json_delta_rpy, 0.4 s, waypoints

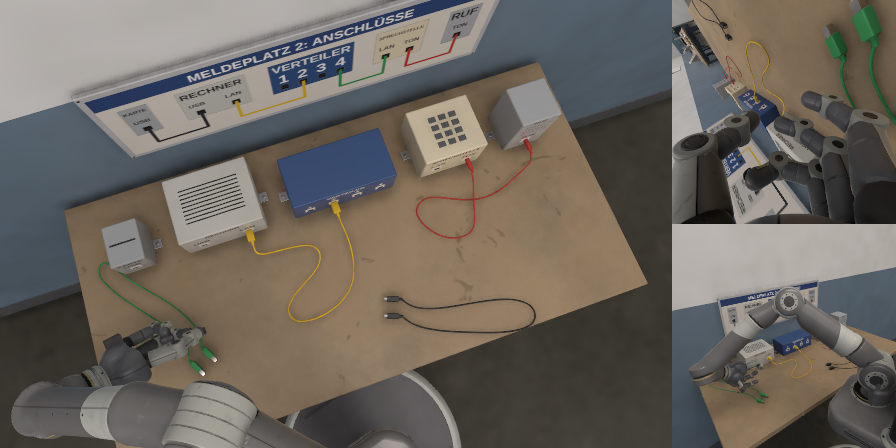R 546 163 944, 3 -83 -55, 46 50 -73, 17, tips 0 -42 176, 30 29 178, 0 -2 169, -30 -25 119. Base. Camera 346 -74 2025, 20 -14 -97, -56 -83 1

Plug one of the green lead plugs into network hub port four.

{"arm": {"position": {"x": -13.6, "y": 41.1, "z": -25.4}, "rotation": {"roll": 4.3, "pitch": 23.8, "yaw": 9.5}, "thumb": {"thumb_x": 0.0, "thumb_y": -0.4, "thumb_z": 0.0}, "index": {"index_x": 0.0, "index_y": 0.4, "index_z": 0.4}, "middle": {"middle_x": 0.0, "middle_y": 0.1, "middle_z": 0.4}, "ring": {"ring_x": 0.0, "ring_y": 0.3, "ring_z": 0.5}}}
